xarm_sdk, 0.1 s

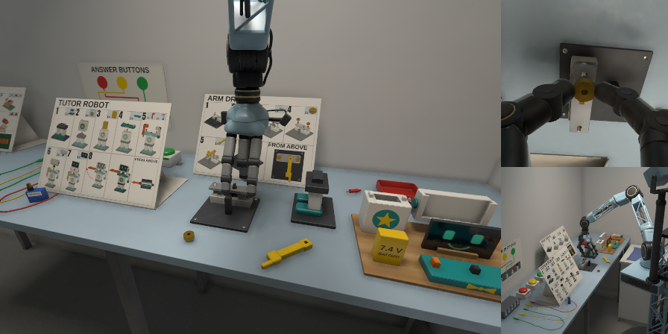R 714 -45 113, 0 -1 -100, -94 -34 1, 19, tips 0 -22 175, 30 100 175, 0 20 178, -30 96 176. Base. Camera 248 -341 369, 78 48 -41, 53 -85 0
arm.set_servo_cartesian([714.0, -45.3, 112.6, 179.6, -0.4, -70.3])
arm.set_gripper_position(105)
arm.move_thumb(0.0, -22.2, 175.4)
arm.move_index(30.3, 99.6, 174.6)
arm.move_middle(0.0, 19.9, 177.6)
arm.move_ring(-30.3, 95.9, 175.6)
base.move(0.0, 0.0, 0.0)

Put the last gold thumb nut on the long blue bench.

arm.set_servo_cartesian([714.3, -45.1, 112.1, 179.6, -0.4, -70.3])
arm.set_gripper_position(23)
arm.move_thumb(0.0, -11.7, 171.7)
arm.move_index(30.3, 96.8, 175.4)
arm.move_middle(0.0, 3.3, 171.7)
arm.move_ring(-30.3, 95.1, 176.1)
